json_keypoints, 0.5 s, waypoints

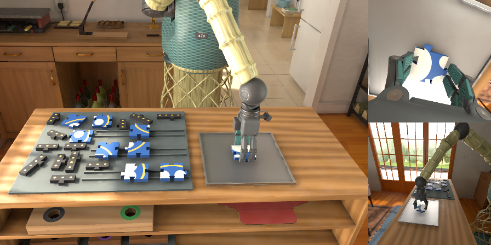R 759 155 36, 1 0 -100, 100 9 1, 79. Base. Camera 1680 -42 725, -85 -2 -53, -3 100 2
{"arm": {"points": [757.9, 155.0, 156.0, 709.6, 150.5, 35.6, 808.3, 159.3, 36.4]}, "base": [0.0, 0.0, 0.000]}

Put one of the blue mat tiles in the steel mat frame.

{"arm": {"points": [758.4, 155.0, 144.4, 702.6, 149.9, 23.9, 816.4, 160.0, 24.9]}}
